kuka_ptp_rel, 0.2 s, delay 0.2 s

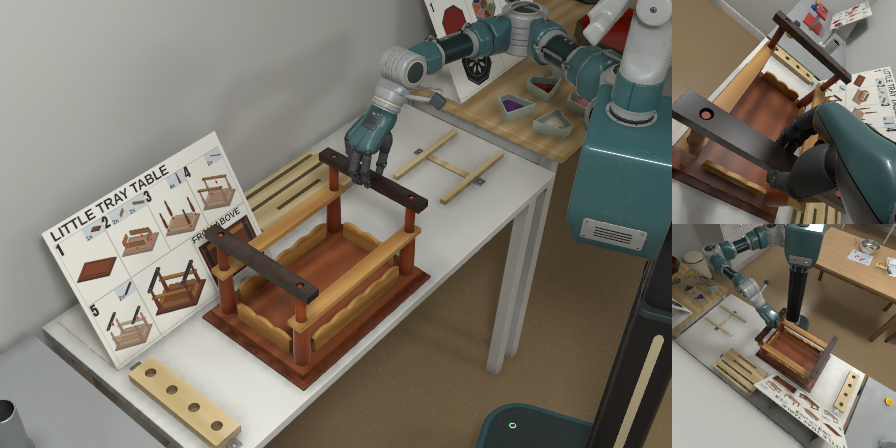R joints 81 49 -82 108 93 -56 -13, 500 -40 228, -2 2 -100, 35 94 1, 26, tips 15 27 125, 21 68 127, 4 68 127, -10 40 66, -21 39 59. Torso joints 703. Base. Camera 83 1264 1308, 27 -70 -66, -93 -36 1

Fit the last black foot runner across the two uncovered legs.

GRIP(39.9)
SET_thumb({thumb_x -2.1, thumb_y -17.7, thumb_z 0.7})
SET_index({index_x 0.6, index_y 8.5, index_z 1.1})
SET_middle({middle_x -0.5, middle_y 9.8, middle_z 0.9})
